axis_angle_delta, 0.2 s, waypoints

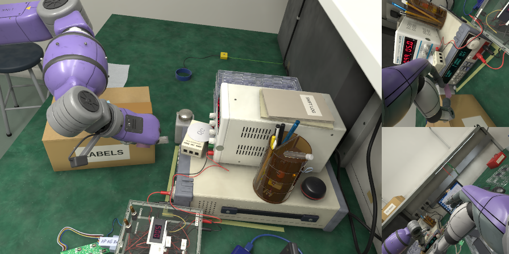R 483 -86 1054, -3 100 -7, 99 4 12, 96, tips 15 -12 123, 21 106 124, 4 106 125, -13 107 122. L 551 460 884, -45 33 -83, -59 -81 0, 14, tips 17 -26 106, 17 -67 108, 6 -44 67, -10 -42 59. Camera 966 211 1385, -53 51 -68, 63 77 8

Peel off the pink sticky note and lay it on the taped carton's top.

right position: 0.0 0.0 0.0
left position: -1.9 0.7 2.2; rotation: 0.14 0.25 0.96 0.8; gripper: 1.1; thumb: 0.0 -0.1 -0.1; index: 0.0 0.4 -0.1; middle: 0.0 0.0 0.0; ring: 0.0 0.0 0.0
